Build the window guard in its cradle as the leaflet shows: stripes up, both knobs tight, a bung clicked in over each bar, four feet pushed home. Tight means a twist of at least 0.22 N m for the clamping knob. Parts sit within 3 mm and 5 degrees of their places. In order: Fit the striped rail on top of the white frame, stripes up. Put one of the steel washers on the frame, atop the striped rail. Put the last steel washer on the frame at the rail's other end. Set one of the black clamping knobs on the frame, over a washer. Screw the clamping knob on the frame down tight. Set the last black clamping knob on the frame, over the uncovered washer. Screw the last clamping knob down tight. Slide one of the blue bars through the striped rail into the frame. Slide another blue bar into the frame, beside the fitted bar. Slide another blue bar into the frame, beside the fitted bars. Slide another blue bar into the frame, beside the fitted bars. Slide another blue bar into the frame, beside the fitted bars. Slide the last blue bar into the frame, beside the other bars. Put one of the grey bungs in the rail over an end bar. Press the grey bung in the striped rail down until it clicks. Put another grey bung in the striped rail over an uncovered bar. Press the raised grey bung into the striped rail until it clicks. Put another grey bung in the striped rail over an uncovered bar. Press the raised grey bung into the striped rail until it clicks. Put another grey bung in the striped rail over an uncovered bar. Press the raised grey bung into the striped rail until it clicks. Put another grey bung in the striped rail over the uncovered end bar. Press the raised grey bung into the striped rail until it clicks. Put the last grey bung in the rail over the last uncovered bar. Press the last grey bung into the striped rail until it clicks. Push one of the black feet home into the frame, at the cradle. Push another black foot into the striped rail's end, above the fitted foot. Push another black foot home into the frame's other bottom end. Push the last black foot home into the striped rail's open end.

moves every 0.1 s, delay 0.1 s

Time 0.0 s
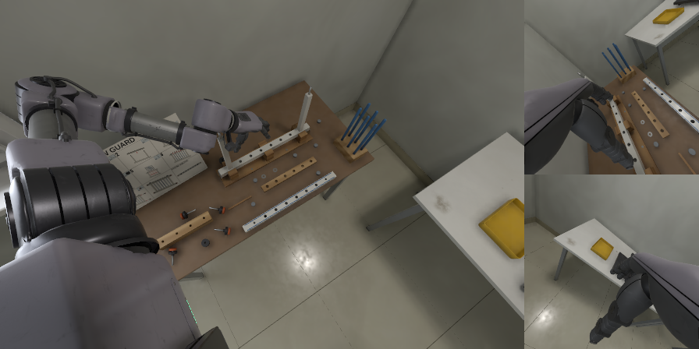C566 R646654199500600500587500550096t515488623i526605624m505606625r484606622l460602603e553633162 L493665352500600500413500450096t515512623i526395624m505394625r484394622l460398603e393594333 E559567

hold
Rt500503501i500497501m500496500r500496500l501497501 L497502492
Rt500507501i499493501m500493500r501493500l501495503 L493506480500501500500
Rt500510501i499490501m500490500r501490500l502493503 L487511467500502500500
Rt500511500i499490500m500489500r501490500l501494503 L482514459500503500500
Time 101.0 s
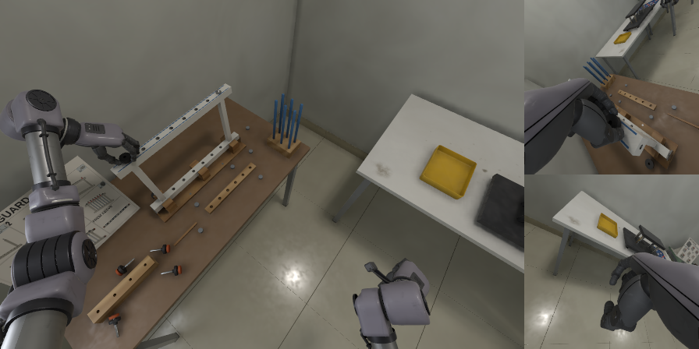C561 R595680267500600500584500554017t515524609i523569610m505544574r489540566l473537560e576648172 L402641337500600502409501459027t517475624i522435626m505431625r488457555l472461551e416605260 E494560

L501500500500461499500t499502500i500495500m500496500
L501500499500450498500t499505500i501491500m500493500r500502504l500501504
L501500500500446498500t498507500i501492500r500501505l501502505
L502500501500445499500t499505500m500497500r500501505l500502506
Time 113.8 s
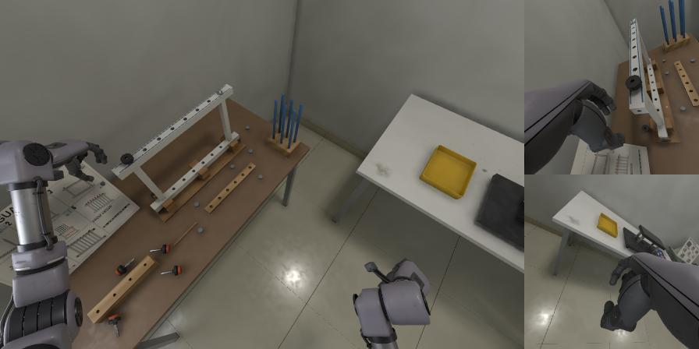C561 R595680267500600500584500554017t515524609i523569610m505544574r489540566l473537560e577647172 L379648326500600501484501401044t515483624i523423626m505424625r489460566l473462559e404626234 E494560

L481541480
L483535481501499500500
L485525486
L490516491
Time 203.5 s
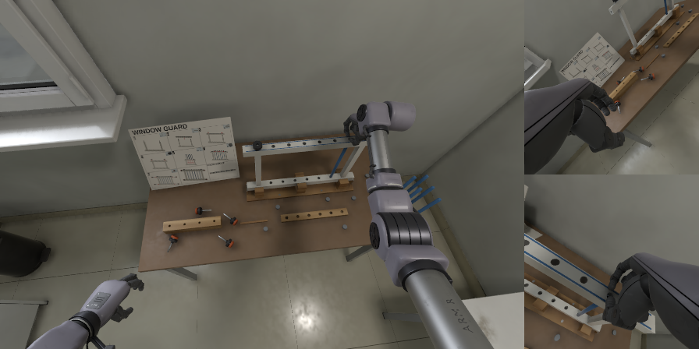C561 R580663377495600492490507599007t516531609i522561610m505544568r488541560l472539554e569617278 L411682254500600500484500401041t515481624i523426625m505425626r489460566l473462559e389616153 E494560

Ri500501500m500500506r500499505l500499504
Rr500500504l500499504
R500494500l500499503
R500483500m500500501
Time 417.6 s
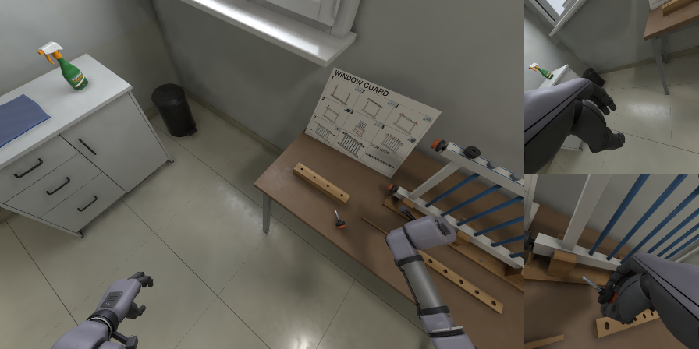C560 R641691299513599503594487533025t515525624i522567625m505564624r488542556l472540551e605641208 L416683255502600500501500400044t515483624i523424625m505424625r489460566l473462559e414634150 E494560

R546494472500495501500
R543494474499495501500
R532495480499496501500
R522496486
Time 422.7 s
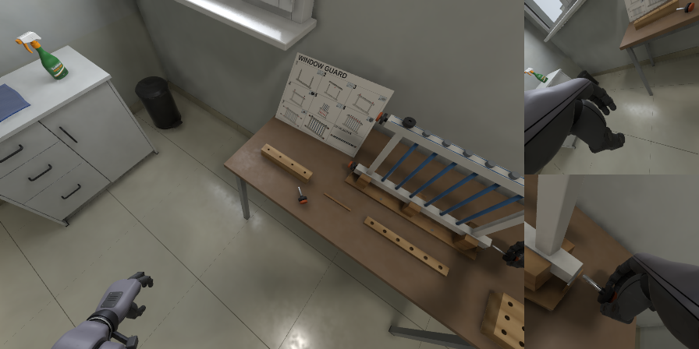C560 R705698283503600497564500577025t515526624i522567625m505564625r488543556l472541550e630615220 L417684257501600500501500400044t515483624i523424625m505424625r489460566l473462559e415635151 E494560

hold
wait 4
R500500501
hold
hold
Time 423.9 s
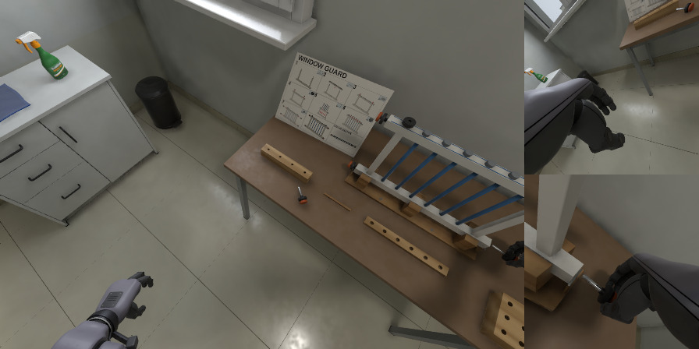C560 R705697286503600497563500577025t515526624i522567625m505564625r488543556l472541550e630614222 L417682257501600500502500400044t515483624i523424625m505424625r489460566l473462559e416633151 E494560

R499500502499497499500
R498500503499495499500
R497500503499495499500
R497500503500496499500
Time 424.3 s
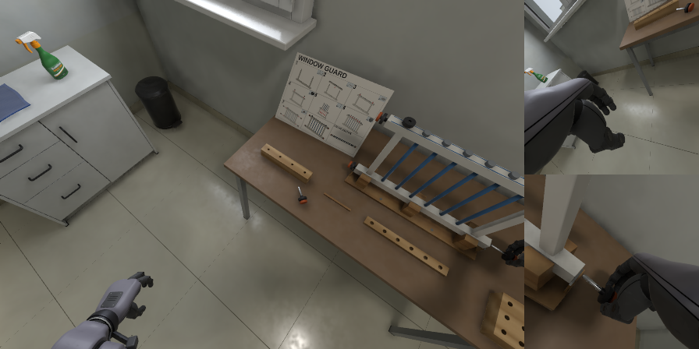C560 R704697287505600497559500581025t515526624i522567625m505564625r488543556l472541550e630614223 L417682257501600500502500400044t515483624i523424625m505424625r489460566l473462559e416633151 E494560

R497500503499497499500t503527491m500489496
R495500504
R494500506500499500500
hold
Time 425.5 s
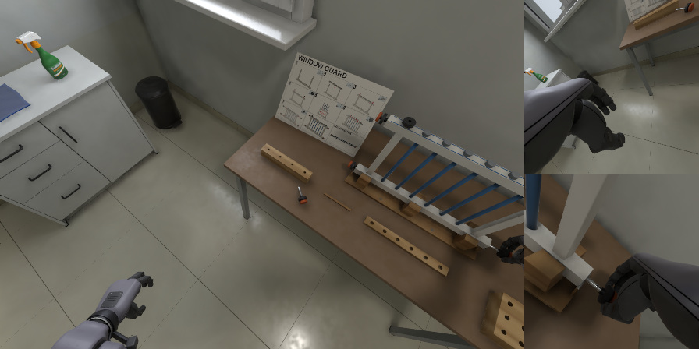C560 R701698288506600496557500582025t515526624i522567625m505564625r488543556l472541550e630616219 L417684257501600500501500400044t515483624i523424625m505424625r489460566l473462559e415635151 E494560

R486500511
R489500509
R492500507
R494499505
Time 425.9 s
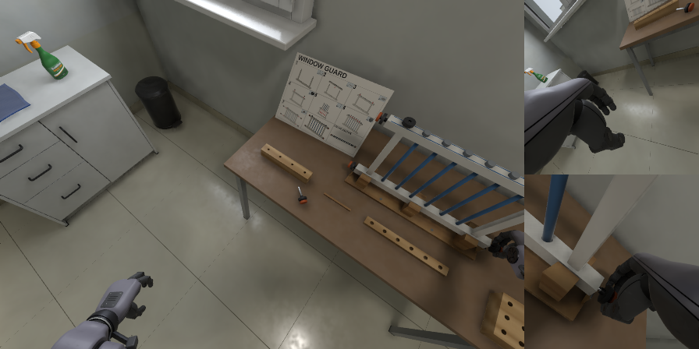C560 R696698292506600496557500582025t515526624i522567625m505564625r488543556l472541550e629618218 L417684257501600500501500400044t515483624i523424625m505424625r489460566l473462559e415635151 E494560

R495500504
R497500502
hold
hold
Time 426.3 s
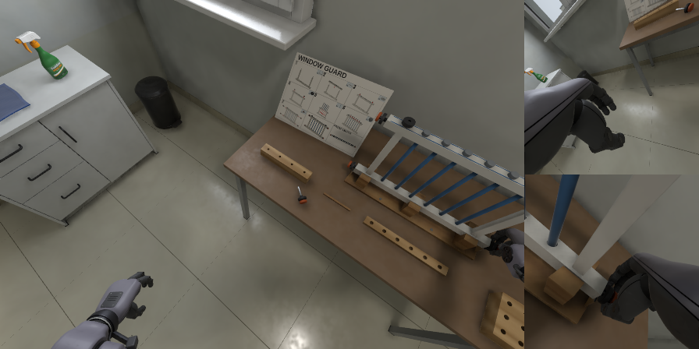C560 R695697295506600496557500582025t514526624i522568625m505564626r488543556l472541550e629616220 L417682257501600500502500400044t515483624i523424625m505424625r489460566l473462559e415633151 E494560

R499500501
Rt503521494i499488497m500491497
R499500501t501507499i500496499m500497499
Rt500499500i500501500m500501500
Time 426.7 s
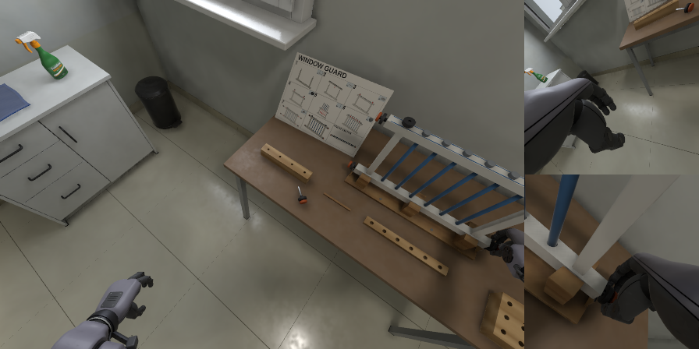C560 R695697295506600496557500582027t514524624i522568626m505564626r488543556l472541550e629616220 L417682257501600500502500400044t515483624i523424625m505424625r489460566l473462559e415633151 E494560

hold
Ri500501500m500501500
Rt501500500i500501500m500501500
R500500500t501498500i500503500m500503500
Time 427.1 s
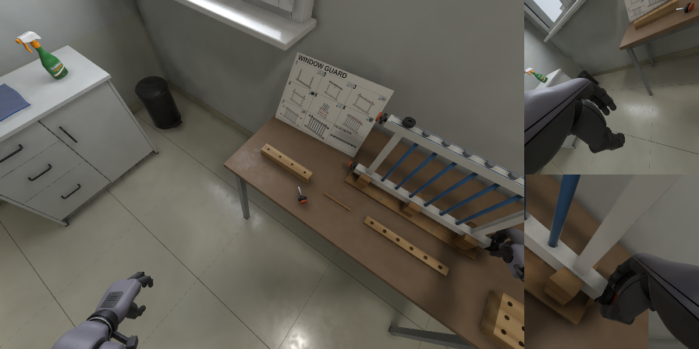C560 R694697295506600496557500582031t514523624i523570626m505566626r488543556l472541550e629616220 L417682257501600500502500400044t515483624i523424625m505424625r489460566l473462559e416633151 E494560

Rt501494500i501507500m500508500r500499503l500499502
Rt501492500i501508500m500510500r500499505l501498505
Rt501495500i500504500r500499505l501498506
Rt501499500r500499505l501498506
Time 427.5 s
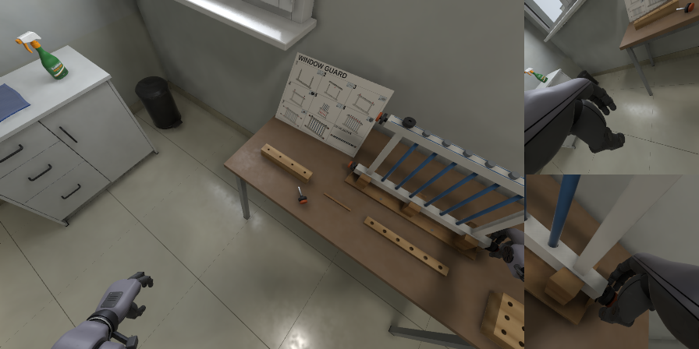C560 R695698292506600496557500582045t515516624i523577626m505575626r488542560l473538555e629618218 L417684257501600500501500400044t515483624i523424625m505424625r489460566l473462559e415635151 E494560

Rt500501500r500499505l500499504
R500498500t500501500r500499504
R500488500r500499503l500500501
R500477500l500500501
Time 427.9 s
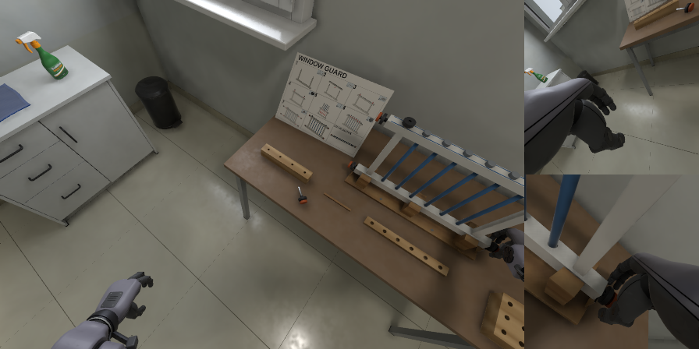C560 R694695293506600496557500582045t515517624i523577626m505577626r489540566l473537559e630616216 L417684257501600500501500400044t515483624i523424625m505424625r489460566l473462559e415635151 E494560

R498474499499504501500
R494478498497508503500
R487487495496512505500
R481494491495516507500
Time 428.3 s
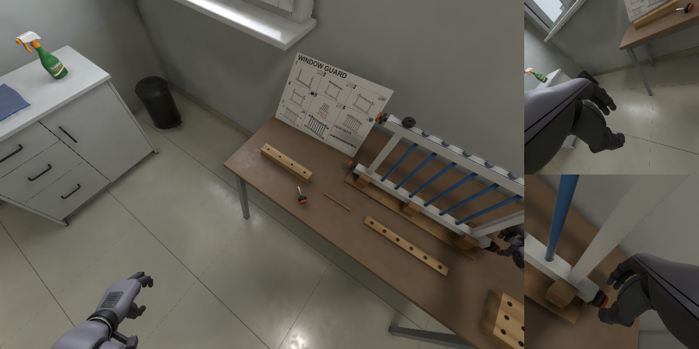C560 R692686294502600493564504576045t515517624i523577626m505577626r489540566l473537559e636605214 L417682257501600500502500400044t515483624i523424625m505424625r489460566l473462559e415633151 E494560

R474500487495518507500
R468504487496517507500
R459508487496517508500
R453510488496516508500
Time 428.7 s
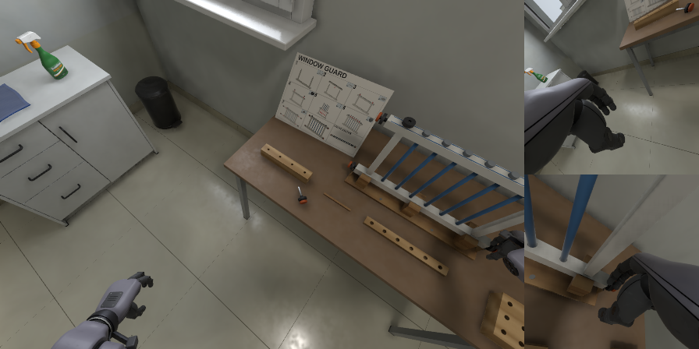C560 R676688288488599488581517556045t515517624i523577626m505577626r489540566l473537559e639598210 L417682257501600500502500400044t515483624i523424625m505424625r489460566l473462559e416633151 E494560

R448511491497515507500
R446511496498512506500
R445510504499510506500
R446508511499508505500
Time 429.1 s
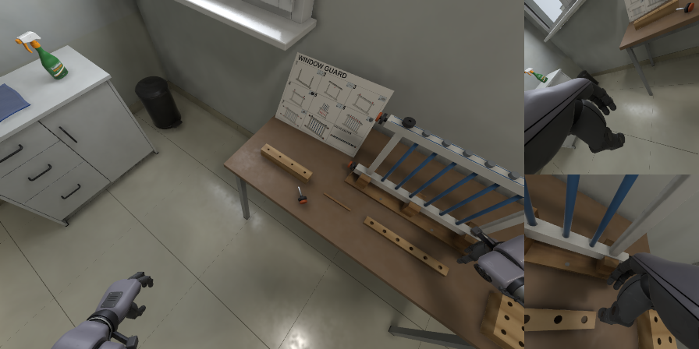C560 R654692287479597488588524541045t515517624i523577626m505577626r489540566l473537559e637604206 L417682257501600500502500400044t515483624i523424625m505424625r489460566l473462559e416633151 E494560

R448505518499506504500
R449502523499505503500
R450500529499505503500
R452498532499505502500
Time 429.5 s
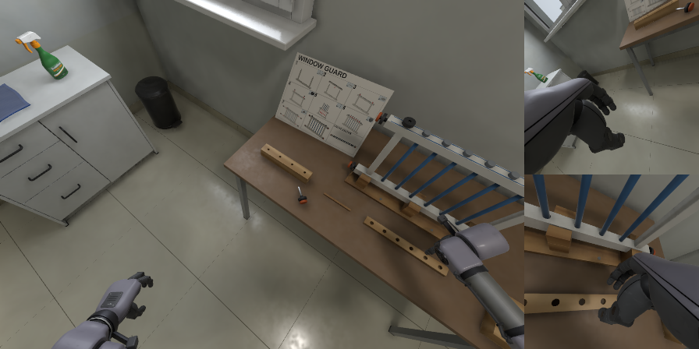C560 R636693295474596489590528534045t515517624i523577626m505577626r489540566l473537559e622626210 L417682257501600500502500400044t515483624i523424625m505424625r489460566l473462559e416633151 E494560

R454497534499504502500
R455496533500503502500
R456496534500503502500
R456496534500503501500
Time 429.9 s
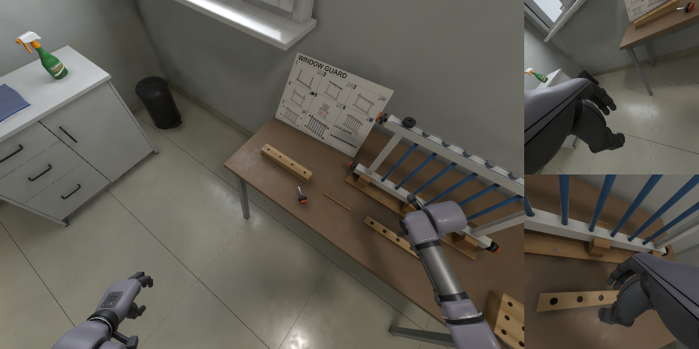C560 R615693309471595490591531528045t515517624i523577626m505577626r489540566l473537559e601643222 L417684257501600500501500400044t515483624i523424625m505424625r489460566l473462559e415635151 E494560

R455496534500502501500
R454496533500502501500
R453496532500502501500
R453497530500502501500
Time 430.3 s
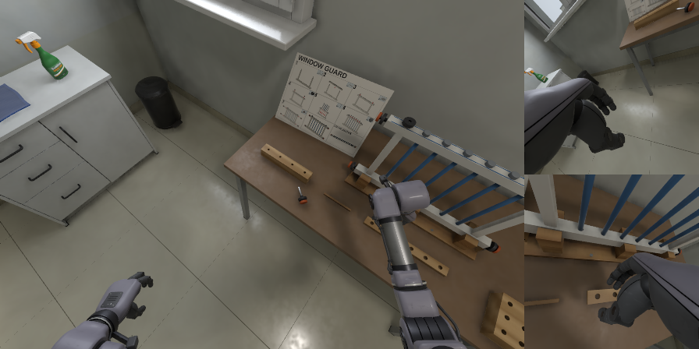C560 R599691321469595491591532526045t515517624i523577626m505577626r489540566l473537559e581648237 L417684257501600500501500400044t515483624i523424625m505424625r489460566l473462559e415635151 E494560

R452498529500502501500
R451498527
R450499525500502500500
R448501523
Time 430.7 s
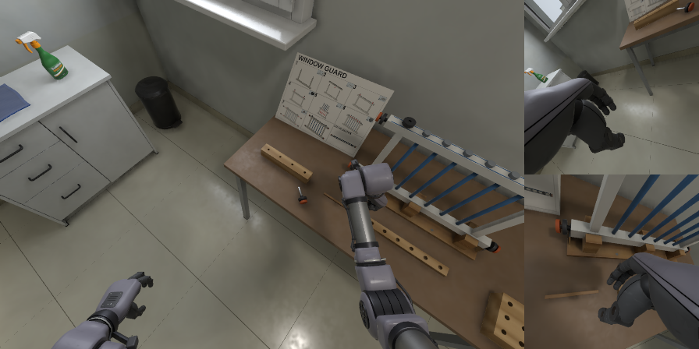C560 R579690332468594492591533523045t515517624i523577626m505577626r489540566l473537559e562645249 L417684257501600500501500400044t515483624i523424625m505424625r489460566l473462559e415635151 E494560

R448503520500501501500
R448505517500501501500
R449507514
R450509511500501500500
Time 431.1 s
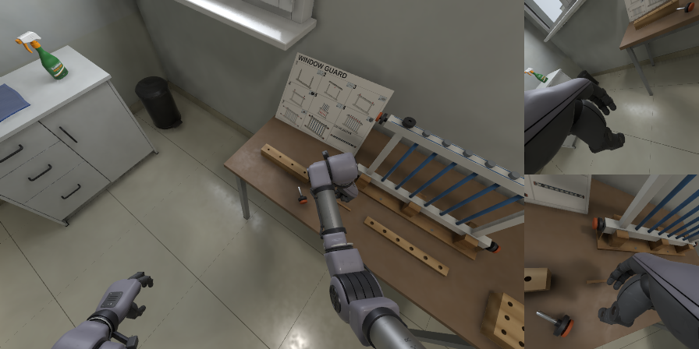C560 R557692340467594492592534522045t515517624i523577626m505577626r489540566l473537559e546640256 L417684257501600500501500400044t515483624i523424625m505424625r489460566l473462559e415635151 E494560

R461511507
R475510503
R489507500
R497502500
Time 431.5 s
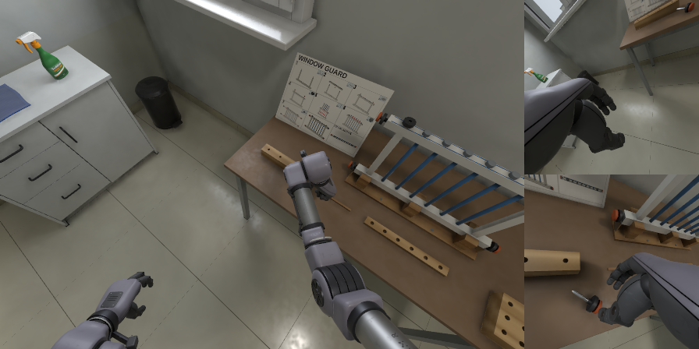C560 R546696342467594492592534521045t515517624i523577626m505577626r489540566l473537559e539637258 L417684257501600500501500400044t515483624i523424625m505424625r489460566l473462559e415635151 E494560

hold
hold
R500500500
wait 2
R496511499
R492522498500500501500
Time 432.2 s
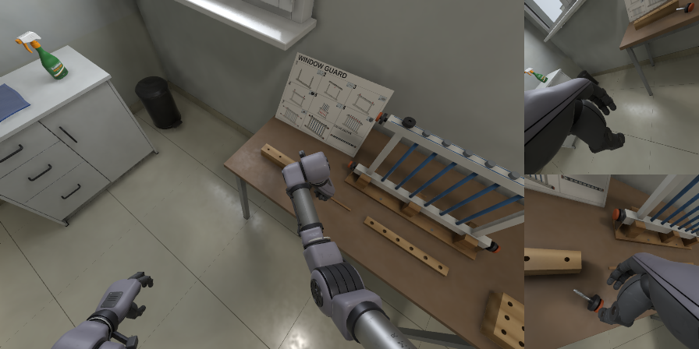C560 R545699342467594492592534521045t515517624i523577626m505577626r489540566l473537559e539637258 L417684257501600500501500400044t515483624i523424625m505424625r489460566l473462559e415635151 E494560

R490528497
R492524498
R494519498
R496513498
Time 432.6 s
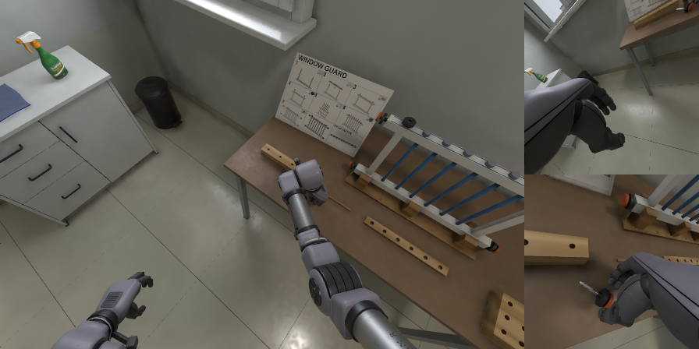C560 R541706342466594492591535522045t515517624i523577626m505577626r489540566l473537559e538635260 L417682257501600500502500400044t515483624i523424625m505424625r489460566l473462559e416633151 E494560

R497507499
Rm500500499
hold
Rt500502500i500498500m500497500
Rt500505500i500495500m500495500
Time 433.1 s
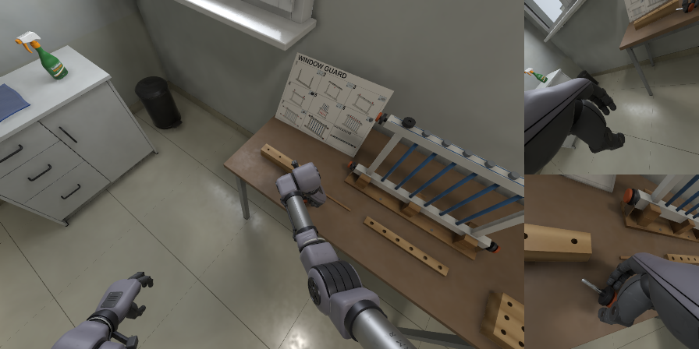C560 R541707342467594492591534522044t515517624i523575625m505576625r489540566l473537559e538635260 L417682257501600500502500400044t515483624i523424625m505424625r489460566l473462559e416633151 E494560

hold
Rt500505500i500495500m500495500
Rt500504500i500495500m500495500
Rt500504500i500495500m500495500
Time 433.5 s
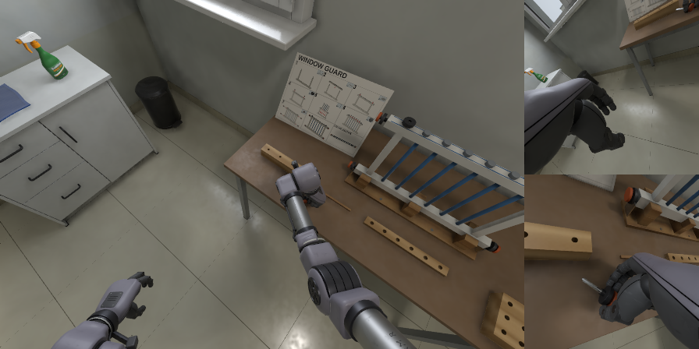C560 R541709341466594492591535521033t515522624i523570625m505570625r489540566l473537559e538637259 L417684257501600500501500400044t515483624i523424625m505424625r489460566l473462559e415635151 E494560

Rt500499500i500500499m500495500
Ri500501500m500495500
Rt501507499i500496499m500498499
Rt501519495i499490498m500495497r500500498l500500498
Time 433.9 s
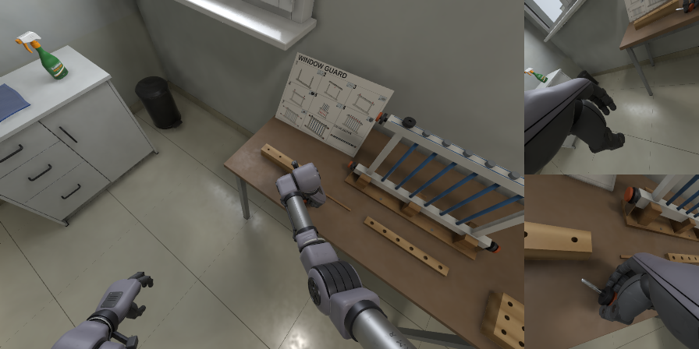C560 R541709341466594492591535521031t515521625i522569625m505565626r489540566l473537559e538637259 L417684257501600500501500400044t515483624i523424625m505424625r489460566l473462559e414635151 E494560

Rt502529491i499486496m500491495r500500497
Rt503530490i499484496m500488495l500500497
Rt503523493i499485496m500490497r500500497
Rt503522494m500491497r500500497l500500498
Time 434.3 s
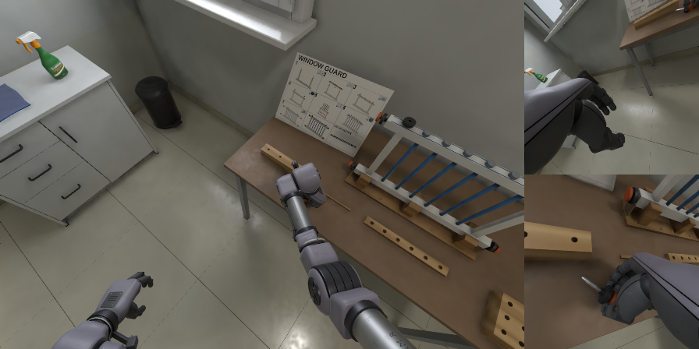C560 R541709341466594492591535521025t514526624i522568625m505565624r489540563l473538557e538637259 L417684257501600500501500400044t515483624i523424625m505424625r489460566l473462559e415635151 E494560

Rl500500498
Rt504524493m500491496r500500497l500500498
hold
R501499500t504525492m500490496r500501497l500501498
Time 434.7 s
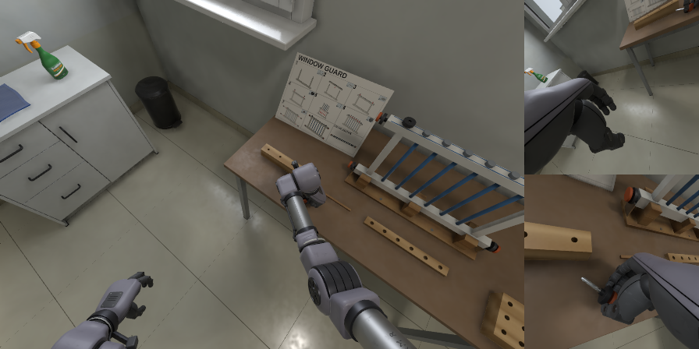C560 R540707342466594492591535522026t514525624i522567625m505564624r489540559l473537554e538635260 L417682257501600500502500400044t515483624i523424625m505424625r489460566l473462559e416633151 E494560

R504490501i499485495l500501498
R509479501500498499500t504526491i499484495r500501498l500501498
R517466501501493498500t504527491r500501498l500501498
R524460498501488497500
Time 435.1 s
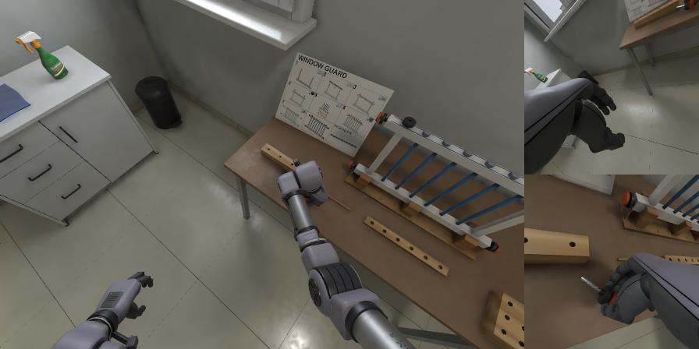C560 R543703341467594492591534523025t514526624i522567625m505564624r488541557l473539552e539638257 L417684257501600500501500400044t515483624i523424625m505424625r489460566l473462559e415635151 E494560

R533458496501485496500
R538461493501485495500
R544465490501484495500
R546468488501484495500
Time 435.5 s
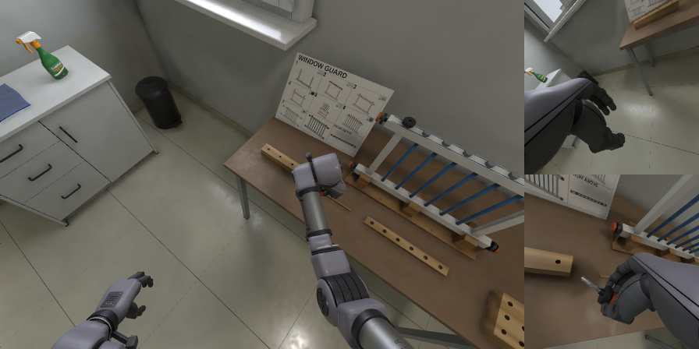C560 R557686339475596488587528542025t514526624i522567625m505564624r488542556l472539551e546643252 L417684257502600500501500400044t515483624i523424625m505424625r489460566l473462559e414635151 E494560

R549472484501484495500
R548475482502484496500
R547476481502484496500
R545477483502485496500
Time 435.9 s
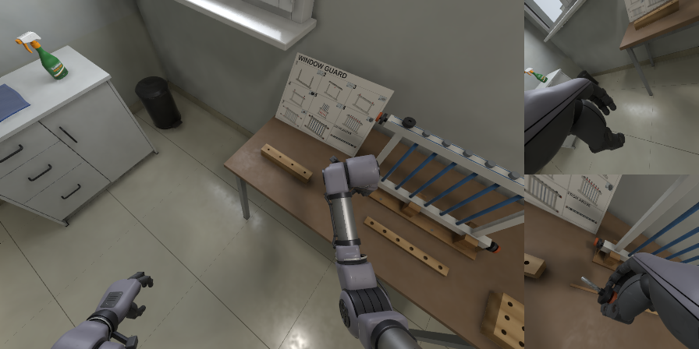C560 R577675332484598486576521562025t514526624i522567625m505564624r488542556l472539551e563648245 L417684257502600500501500400044t515483624i523424625m505424625r489460566l473462559e414635151 E494560

R535482488502488497500
R525487492501491498500
R512493496
R504497499
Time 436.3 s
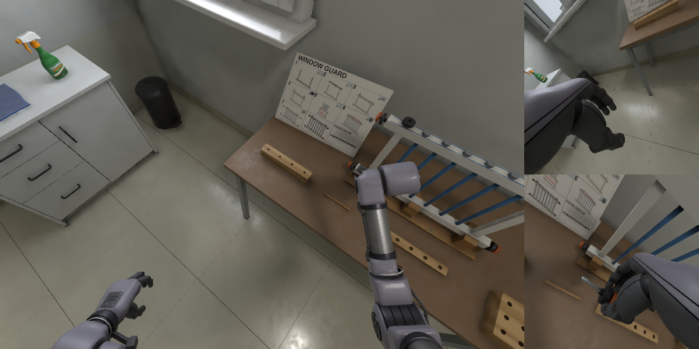C560 R591666329491599486565517574025t514526624i522567625m505564624r488542556l472539551e576646242 L417682257502600500502500400044t515483624i523424625m505424625r489460566l473462559e415633151 E494560

hold
hold
B501500499
B502499492
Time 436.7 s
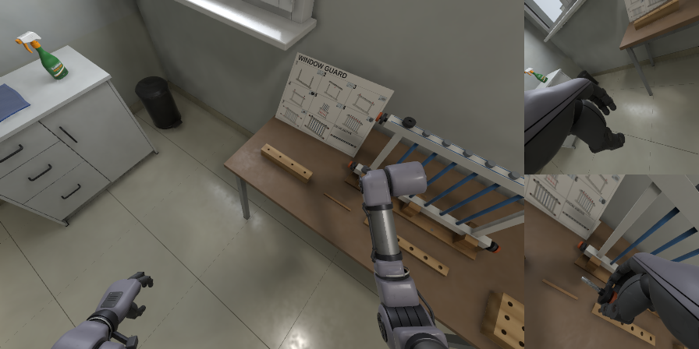C560 R591668327491599486566517573025t514526624i522567625m505564624r488542556l472539551e576648240 L417684257501600500501500400044t515483624i523424625m505424625r489460566l473462559e414635151 E494560

B505498480
B508495465
B511493450
B513491439
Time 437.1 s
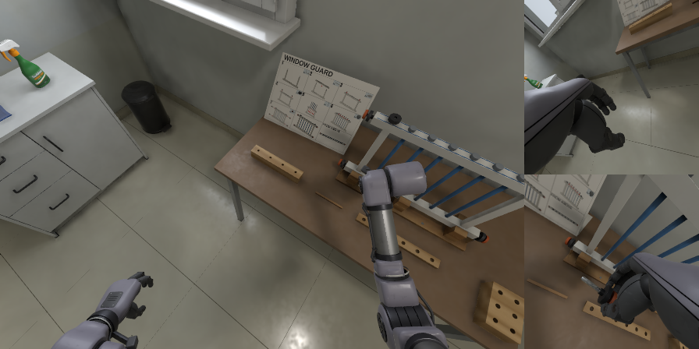C560 R599670321490599486568517572025t514526624i522567625m505564624r488542556l472539551e581650235 L423686255501600500498500400044t515483624i523424625m505424625r489460566l473462559e418637149 E494560

B515490430
B516489425
B516489423
B516489424
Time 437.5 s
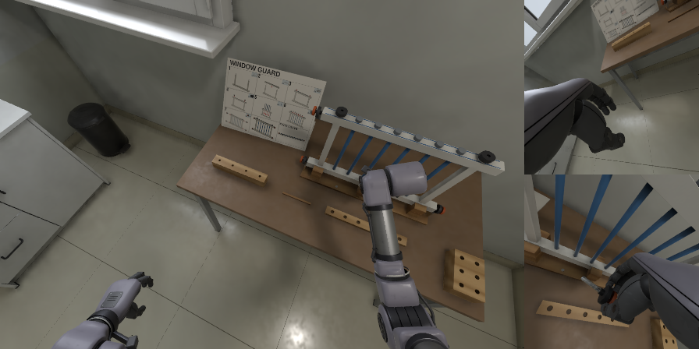C560 R603667323489599487571517569025t514526624i522567625m505564624r488542556l472539551e580647239 L424683265501600500494500400044t515483624i523424625m505424625r489460566l473462559e415634156 E494560

B516489428
B514490436
B512492446
R500500499 B509494459
